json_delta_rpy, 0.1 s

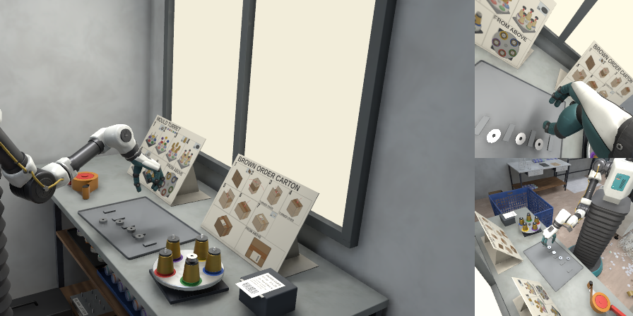R 575 -277 165, -1 1 -100, 86 -51 -1, 39, tips 16 20 125, 24 73 125, 7 73 126, -10 40 66, -21 40 59. Base. Camera -702 -1317 827, 83 45 -31, 50 -87 7

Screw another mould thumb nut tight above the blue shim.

{"arm": {"position": {"x": -10.7, "y": 5.6, "z": -5.7}, "rotation": {"roll": 0.0, "pitch": 0.1, "yaw": 2.5}}, "base": {"forward": -0.1, "left": 0.0, "turn_left": 0.1}}
